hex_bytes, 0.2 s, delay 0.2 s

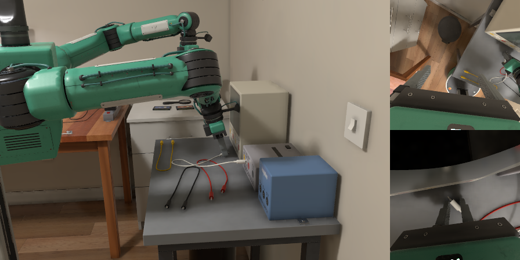R 93 453 1167, 27 96 2, 6 0 -100, 24. L -27 219 1421, 0 100 0, 33 0 -94, 110. Base. Camera 470, -1 30 95, 100 2 0

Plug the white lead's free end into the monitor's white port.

7C57F97F58048D27FFC93800800800800800800000800800800
